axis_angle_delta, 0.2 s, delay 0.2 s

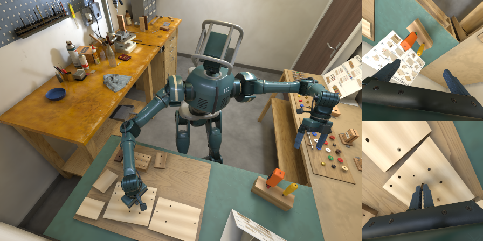R 528 -454 61, 1 0 -100, 67 -74 1, 6. L 498 319 355, 44 -13 -89, 3 99 -13, 110. Base. Camera 842 -337 978, -66 14 -74, 16 99 5

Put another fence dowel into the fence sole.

right position: 0.0 0.0 -0.2; rotation: -0.03 0.07 1.00 0.3; gripper: 0.0
left position: 0.0 0.0 0.0
